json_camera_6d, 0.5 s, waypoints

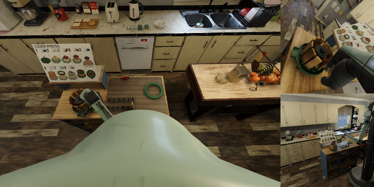R -376 52 823, 5 30 95, -86 -48 19, 9, tips 19 36 149, 21 77 151, 8 52 84, -13 48 77. Base. Camera 1743, 0 -50 -87
{"arm": {"position": [-0.376, 0.052, 0.823], "rotation": [-0.510, 0.827, -0.236, -0.859, -0.475, 0.191], "gripper": 0.009, "thumb": [0.019, 0.036, 0.149], "index": [0.021, 0.077, 0.151], "middle": [0.008, 0.052, 0.084], "ring": [-0.013, 0.048, 0.077]}, "base": [0.000, 0.000, 0.000]}

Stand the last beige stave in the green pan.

{"arm": {"position": [-0.188, 0.057, 0.830], "rotation": [-0.235, 0.948, -0.217, -0.972, -0.229, 0.050], "gripper": 0.009, "thumb": [0.019, 0.036, 0.149], "index": [0.021, 0.077, 0.151], "middle": [0.008, 0.052, 0.090], "ring": [-0.013, 0.048, 0.079]}, "base": [0.000, 0.000, 0.000]}
